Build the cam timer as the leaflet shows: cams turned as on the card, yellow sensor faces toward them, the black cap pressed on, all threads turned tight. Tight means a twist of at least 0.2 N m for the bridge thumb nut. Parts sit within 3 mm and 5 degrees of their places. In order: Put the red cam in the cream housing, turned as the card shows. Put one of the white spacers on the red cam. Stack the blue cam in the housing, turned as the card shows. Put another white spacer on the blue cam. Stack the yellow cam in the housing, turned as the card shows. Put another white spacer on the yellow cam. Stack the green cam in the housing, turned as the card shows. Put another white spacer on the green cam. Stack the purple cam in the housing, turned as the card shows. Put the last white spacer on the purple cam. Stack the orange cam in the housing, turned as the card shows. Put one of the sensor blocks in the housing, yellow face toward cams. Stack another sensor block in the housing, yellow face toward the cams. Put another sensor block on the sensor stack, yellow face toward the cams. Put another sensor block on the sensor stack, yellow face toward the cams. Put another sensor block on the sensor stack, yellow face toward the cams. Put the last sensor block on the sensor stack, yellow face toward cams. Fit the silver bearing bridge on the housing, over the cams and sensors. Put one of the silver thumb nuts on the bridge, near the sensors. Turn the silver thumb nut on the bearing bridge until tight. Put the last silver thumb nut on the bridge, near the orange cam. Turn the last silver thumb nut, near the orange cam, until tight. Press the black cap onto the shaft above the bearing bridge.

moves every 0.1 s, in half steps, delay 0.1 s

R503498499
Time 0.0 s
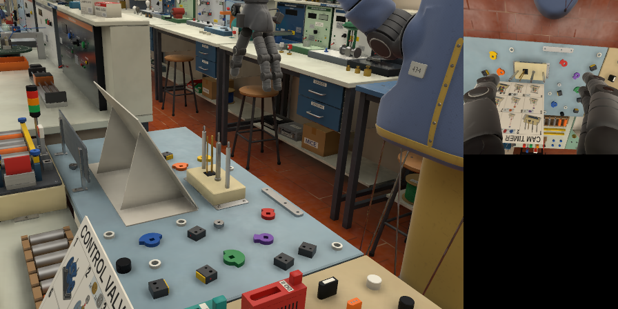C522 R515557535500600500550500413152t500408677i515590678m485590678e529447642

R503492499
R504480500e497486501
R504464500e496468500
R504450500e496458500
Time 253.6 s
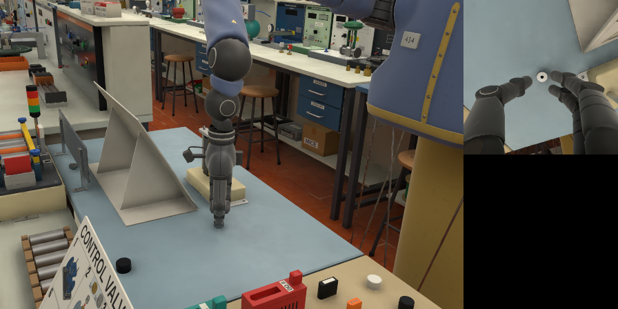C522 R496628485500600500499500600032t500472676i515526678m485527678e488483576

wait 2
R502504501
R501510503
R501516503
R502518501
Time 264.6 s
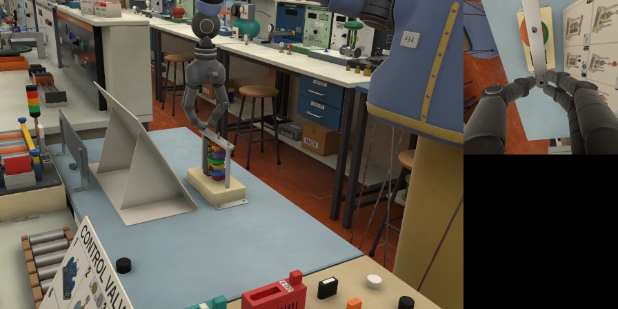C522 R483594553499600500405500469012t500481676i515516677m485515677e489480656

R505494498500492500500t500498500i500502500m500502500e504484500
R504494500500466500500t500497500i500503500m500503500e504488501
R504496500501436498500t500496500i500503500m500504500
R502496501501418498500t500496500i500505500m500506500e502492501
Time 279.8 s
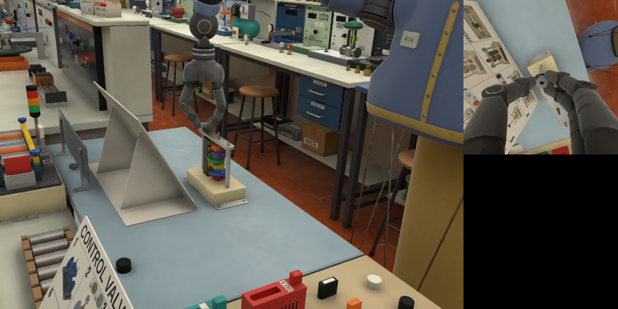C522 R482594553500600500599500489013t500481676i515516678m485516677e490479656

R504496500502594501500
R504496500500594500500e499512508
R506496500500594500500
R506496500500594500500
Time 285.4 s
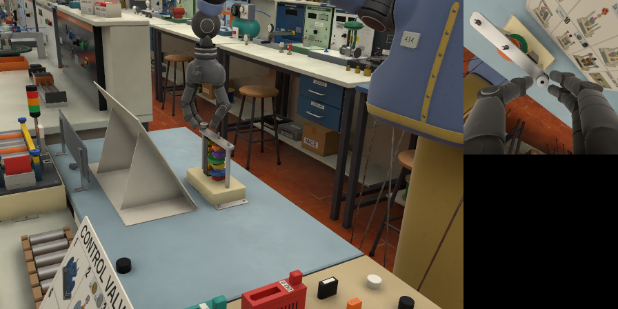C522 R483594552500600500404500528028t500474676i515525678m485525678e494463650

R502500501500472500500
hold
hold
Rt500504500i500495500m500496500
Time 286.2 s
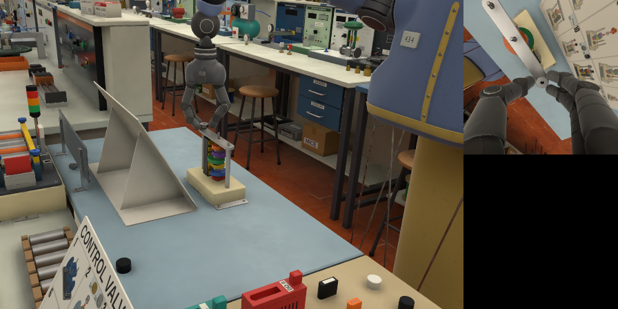C522 R483594552500600500401500511020t500478676i515520678m485521678e494464651

R504498500502508501500t500504500i500494500m500495500
R504498500500536500500t500499500i500499499m500498500
R503498499500564500500t500504498i500495498m500496498
R503498499500582500500t500509496i500492496m500493496e495518507
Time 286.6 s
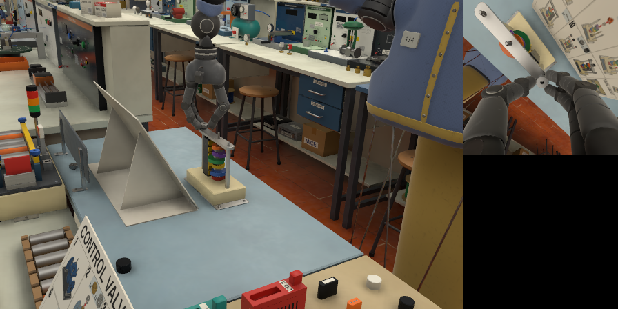C522 R483594552500600500405500530016t500479677i515518679m485518679e493464651

R503498497499590502500t500513495i500489496m500490496
R503496497501594503500m500491497
R503496499502598501500e495514507
R503496499500598500500
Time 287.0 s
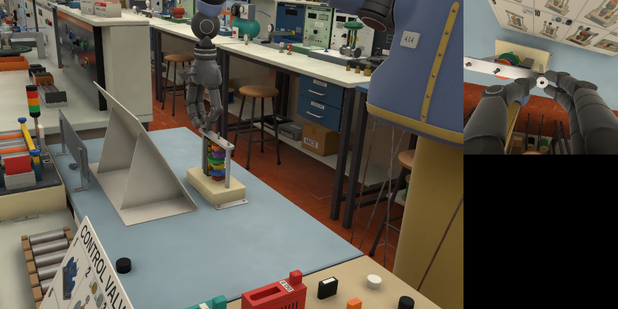C522 R483594552500600500445500584013t500481676i515517678m485517678e492468652

R503496499500598500500
R502496501500598500500e496516505
R503496499502598501500
R503496499502598501500
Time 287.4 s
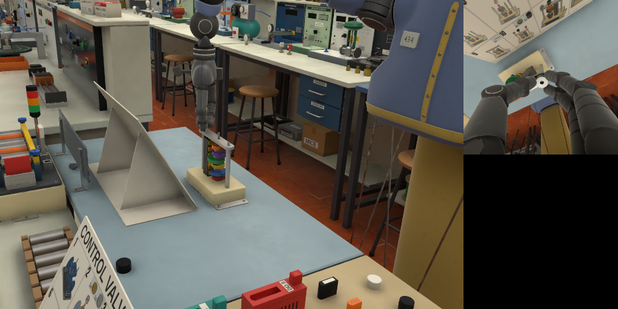C522 R482594552500600500516500599013t500481676i515516678m485516678e492471653

R502496501499598502500e498518506
R502496501499598502500
R502496501500598500500
R502496501500598500500e497518503
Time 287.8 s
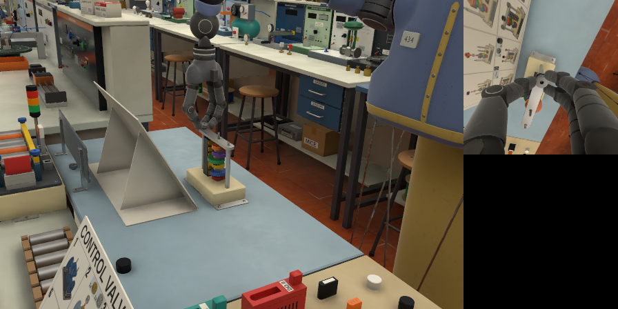C522 R482594552500600500578500562013t500481676i515516678m485516678e491474654

R504496501502598501500
R504496501502596501500e498510506
R504496501500594500500
R504496501500592500500
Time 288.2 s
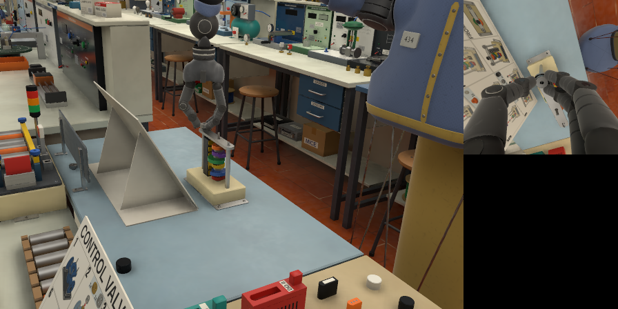C522 R482594553500600500600500494013t500481676i515516678m485516678e490476655

R504496501500592500500e498514506
R504496501502594501500
R506496500502594501500
R506496500500594500500e499514508
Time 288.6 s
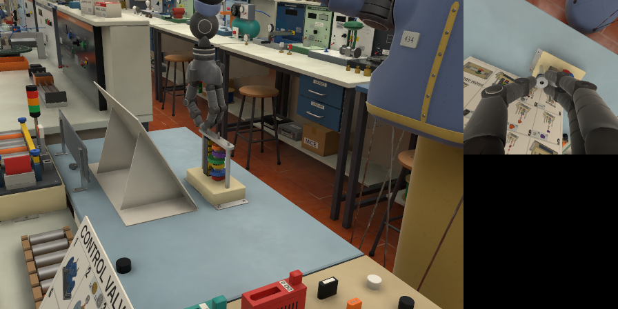C522 R482594553500600500572500431013t500481676i515516678m485516678e490479656

R506496500500594500500
R506496500500594500500e499514504
R506496500500594500500
R506496500502594501500e498512506
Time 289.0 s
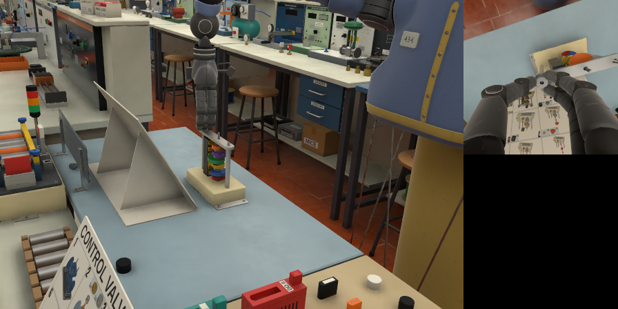C522 R483594553500600500509500400013t500481676i515516678m485516678e489481657

R506496500502594501500
R507496498500594500500e499510502
R507496498500592500500
R505496498500592500500
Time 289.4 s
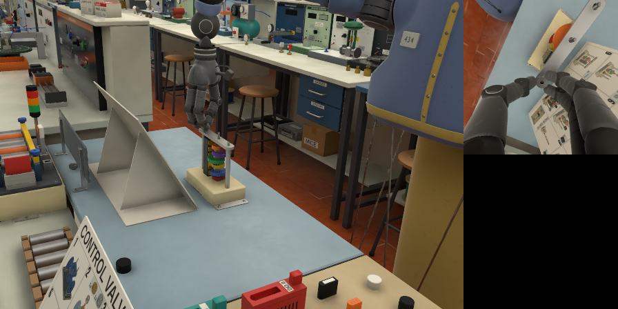C522 R483594553500600500449500414013t500481676i515516678m485517678e489483657

R505496498500594500500e499512504
R505496498500580500500
R505496498502544501500
hold
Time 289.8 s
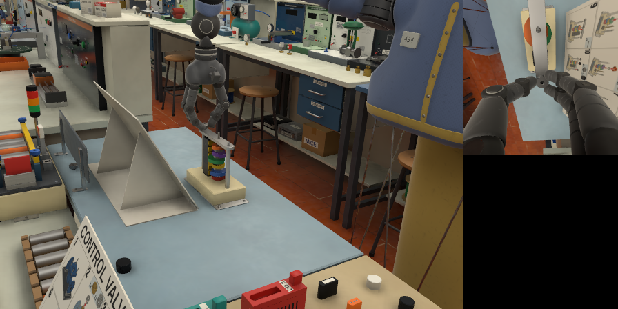C522 R483594553500600500406500467013t500481676i515516678m485517678e489485657

R504496500500500500500
hold
Rt500507498i500494498m500495498
R504496500500498500500t500501500i500499500m500499500e502492501
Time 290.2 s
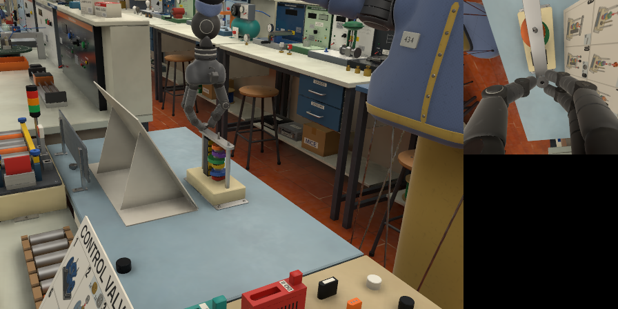C522 R483594553500600500405500469013t500481676i515516678m485517678e489485657

R504496500500496500500t500499500i500501500m500501500e504480500
R504494500t500497500i500502500m500502500e505478498
R503494499500484500500t500496499i500503499m500503499e504484500
R502494501500452500500t500494500i500507500m500506500
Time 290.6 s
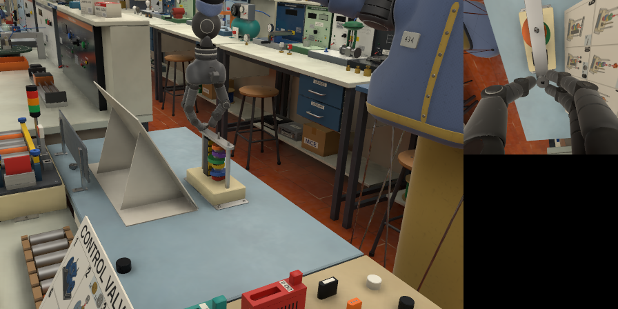C522 R483594553500600500406500466018t500479676i515519679m485520678e489481656

R502496501500426500500t500496500i500507499e502494501
R502496501500412500500i500504500m500504500
R500496500500406500500e502492501
R500498500500406500500t500499500
